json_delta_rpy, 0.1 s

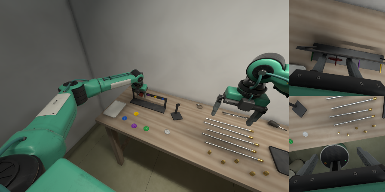R 554 -143 303, 0 0 -100, 0 -100 0, 110. L 780 366 91, 31 0 -95, 2 -100 0, 54. Camera 135 37 649, 71 33 -62, 42 -91 0

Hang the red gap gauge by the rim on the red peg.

{"right": {"position": {"x": 0.0, "y": 0.1, "z": 0.0}}, "left": {"position": {"x": -0.1, "y": 0.3, "z": 0.4}}}
